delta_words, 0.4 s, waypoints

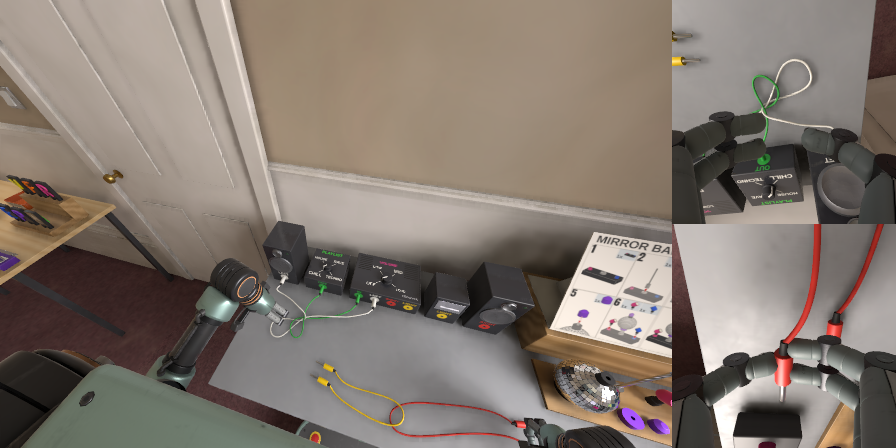R 489 773 1, 16 99 1, 8 -3 100, 7, tips 0 -13 128, 12 10 130, -12 11 130. L -190 638 287, 9 99 15, -87 0 50, 27, tips 0 22 130, 12 -22 131, -12 -22 130. Base. Camera 815, 0 70 71, 100 0 0

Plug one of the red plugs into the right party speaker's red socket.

R left 3 up 24 away 36 tipnear 1 ccw 7 tipleft 1 close 7t500517488i500485491m500485491 L right 0 close 1t500501500i500500500m500500500 B500500500
